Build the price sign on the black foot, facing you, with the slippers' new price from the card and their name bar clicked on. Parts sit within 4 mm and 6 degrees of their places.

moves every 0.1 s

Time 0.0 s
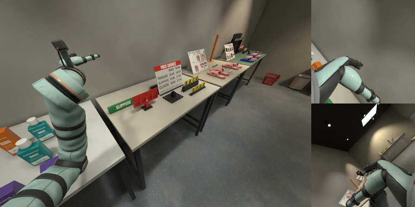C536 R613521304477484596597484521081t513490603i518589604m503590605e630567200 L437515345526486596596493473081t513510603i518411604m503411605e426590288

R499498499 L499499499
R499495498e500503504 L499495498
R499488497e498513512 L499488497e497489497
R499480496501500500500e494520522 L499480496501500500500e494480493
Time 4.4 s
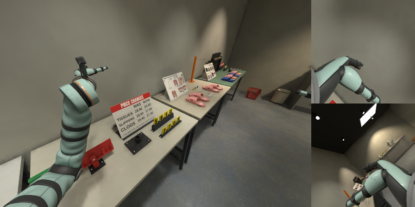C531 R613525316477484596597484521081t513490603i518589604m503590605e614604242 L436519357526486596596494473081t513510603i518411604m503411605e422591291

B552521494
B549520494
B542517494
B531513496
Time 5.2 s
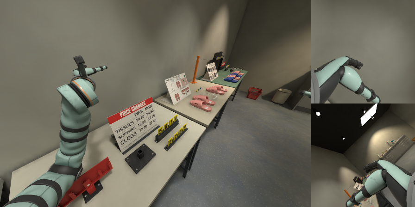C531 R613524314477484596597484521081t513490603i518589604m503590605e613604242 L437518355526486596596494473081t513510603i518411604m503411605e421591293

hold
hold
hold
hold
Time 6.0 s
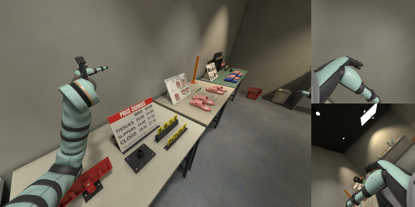C531 R613525315477484596597484521081t513490603i518589604m503590605e613604242 L437519356526486596596494473081t513510603i518411604m503411605e421591293

hold
Li501500500m501500500
Li502500500
Lm502500500
hold
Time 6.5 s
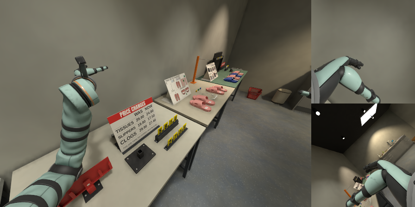C531 R613525315477484596597484521081t513490603i518589604m503590605e613604242 L437519356526486596596493473081t513510603i519411604m505411605e422591292

hold
hold
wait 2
L497496499502499500500
L495490498506497500500e496498500
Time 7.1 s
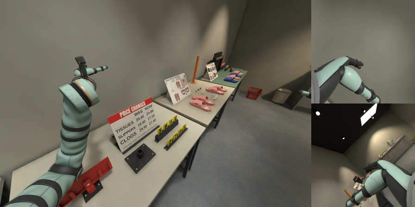C531 R613525315477484596597484521081t513490603i518589604m503590605e613604242 L436518357525485596596494474081t513510603i520411604m506411605e422591292

L493484498510496501500e491496500
L492477497515495503500e488495499
L493471495520495504500e485493499
L496467493524497505500e481491498
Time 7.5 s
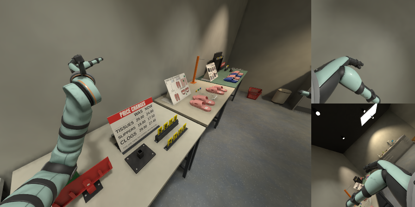C531 R613525315477484596597484521081t513490603i518589604m503590605e613604242 L434508356519465592598503480081t513510603i520411604m506411605e416588292

L501465491527499508500e478490497
L510464488529504512500e476488496
L520469488529510517500e474487494
L530477490526515522500e472485492
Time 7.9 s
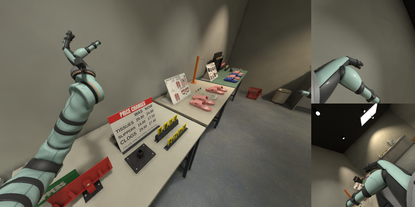C531 R613524315477484596597484521081t513490603i518589604m503590605e613604242 L439492351533435569594528481081t513510603i520411604m506411605e406582291

L537490494519520526500e471482491
L541506500511524530500e470481489
L539523508501526533500e470479487
L532540517489525534500e471477485
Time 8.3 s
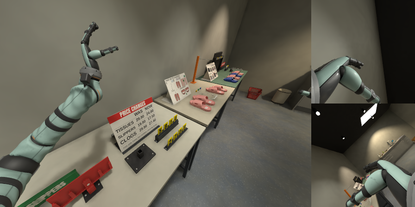C531 R613524315477484596597484521081t513490603i518589604m503590605e613603242 L458495351578450538563568462081t513510603i520411604m506411605e394574287

L520556524477520534500e472476483
L503568529468513532500e473475482
L483575531462505528500e475476481
L463577531458497524500e478476481
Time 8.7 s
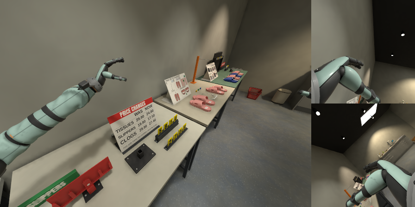C531 R613524315477484596597484521081t513490603i518589604m503590605e613604242 L462526363596506527519560422081t513510603i520411604m506411605e383565279

L446573528457488520500e480475480
L433566521459480517500e483476481
L425556513464475514500e486479482
L424545506470473511500e489482484
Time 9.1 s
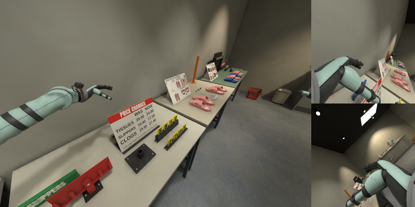C531 R613524315477484596597484521081t513490603i518589604m503590605e613604242 L433558373581547534534510406081t513510603i520411604m506411605e375556270

L428535500476473509500e492485488
L435525495481475508500
L446517493486479507500
L461510493491484505500
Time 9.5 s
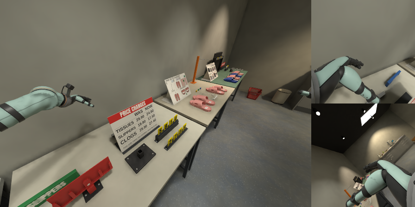C531 R613524315477484596597484521081t513490603i518589604m503590605e613604242 L404571373560566544566489425081t513510603i520411604m506411605e372550264

L477504495495490503500
L491501497498495502500
hold
L501498499
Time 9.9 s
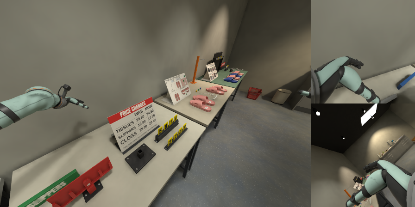C531 R613524315477484596597484521081t513490603i518589604m503590605e613604242 L397573372554570547573488433081t513510603i520411604m506411605e372548263

hold
hold
L500498499
L500500499t500497501i500507501m500504500
L501507500t500491501i500512501m500509500
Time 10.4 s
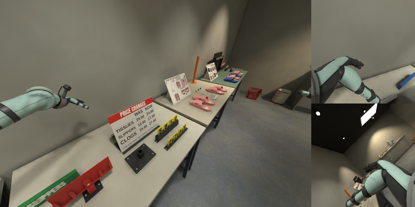C531 R613524315477484596597484521081t513490603i518589604m503590605e613604242 L397574372554570547573488433081t513509604i520415605m506413605e372548263

L503516502t500489501i500514501m500512500
L505529504t500488500i500512500m500512500
L506539506500500499500t500489500i500511500m500512500
L507544507t500488500i500510500m500512500
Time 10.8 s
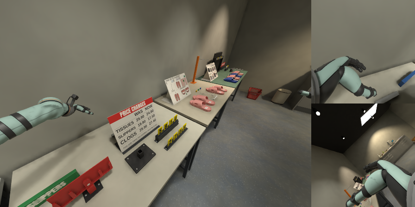C531 R613524315477484596597484521081t513490603i518589604m503590605e613604242 L399589374555570546573488433052t513494605i520431606m506428605e373555266

L507547507t500489500i500504500m500510500
L507547507t500496500i500504500m500505500
L508546507t500497500m500503500
L510544508t500496499i500504499m500503499
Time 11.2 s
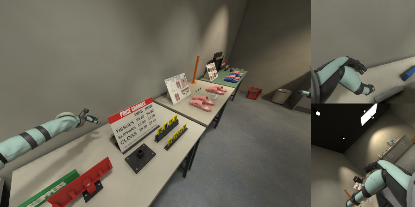C531 R613524315477484596597484521081t513490603i518589604m503590605e613604242 L403610378555570546573487433039t513487605i520436606m506436605e377567270

L513542508t500501500i500501500m500501500
L515538509500499500500t500499500i500499500
L516534510i500499500
L518531511
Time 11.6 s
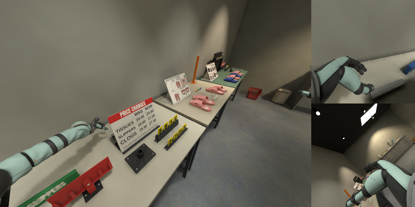C531 R613524315477484596597484521081t513490603i518589604m503590605e613604242 L410628383555570546573487433037t513486604i520437605m506436605e385578275

L518527510
L515519508
L509511504
L504504501
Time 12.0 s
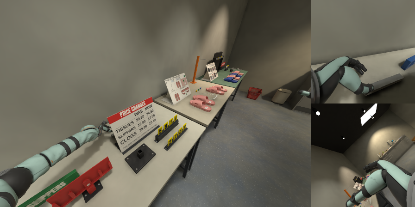C531 R613524315477484596597484521081t513490603i518589604m503590605e613604242 L415636386555570546573487433036t513485604i520437605m506436605e392585279

hold
hold
hold
hold
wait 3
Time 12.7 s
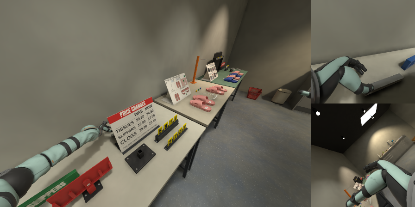C531 R613524315477484596597484521081t513490603i518589604m503590605e613604242 L415636386554570546573487433036t513485604i520437605m506436605e393585279

L500497498
Le499495502
hold
hold
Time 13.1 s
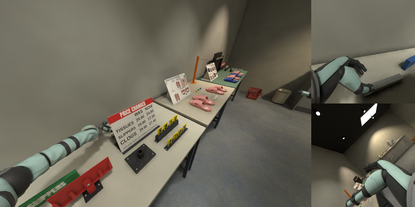C531 R613525315477484596597484521081t513490603i518589604m503590605e613604242 L415636386554570546573487433036t513485604i520437605m506436605e392584280

L503503501
L507508503500501500500
L510512505
L513514506500501500500
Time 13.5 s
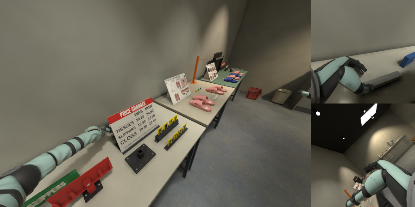C531 R613525315477484596597484521081t513490603i518589604m503590605e613604242 L419641388555570546572487432036t513485604i520437605m506436605e396586282

L512514506
L509514506
L507511505
L505508504
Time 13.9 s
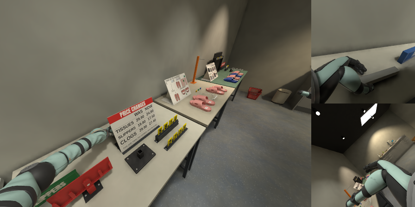C531 R613525315477484596597484521081t513490603i518589604m503590605e613604242 L422647391555570545572487432036t513485604i520437605m506436605e404588286

L503504502
hold
hold
hold
L499500499500500501500
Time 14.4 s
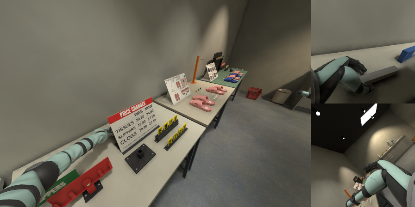C531 R613525315477484596597484521081t513490603i518589604m503590605e613604242 L423648392555570545572487432036t513485604i520437605m506436605e406589287

L498502499
L499501499
hold
hold
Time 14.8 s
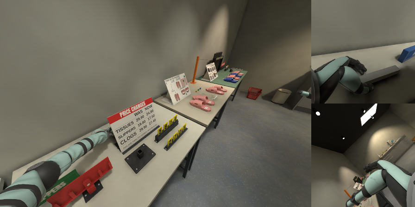C531 R613525315477484596597484521081t513490603i518589604m503590605e613604242 L423648392554570546572488432036t513485604i520437605m506437605e406589287

hold
Lt500495500i500504500m499504500
L500500499
Lt500495500i500504500m499505500
Lt500496500i500504500m500504500
